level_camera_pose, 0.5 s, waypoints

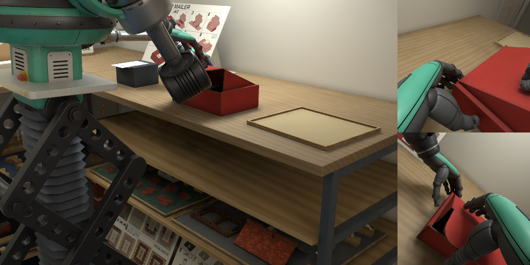R -53 264 1407, 17 97 17, 67 -23 70, 96, tips 15 -12 123, 21 103 125, 4 104 125, -13 104 122, -27 99 105. L 7 329 1519, 12 71 -69, -99 0 -17, 69, tips 15 -5 124, 20 -91 125, 4 -88 126, -13 -88 121, -27 -91 109. Base. Camera 1205, 0 32 95, 100 1 0
R487566602517597517567477570096t500500500i500500500m500500500r500500500l500500500 L502582630512571431401500483069t500500500i500500500m500500500r500500500l500500500 B500500500

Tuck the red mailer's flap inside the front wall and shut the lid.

R495570609517597518567475570096t500502501i500499501r500499500l499502499 L502582630512571430401500483058i502507500
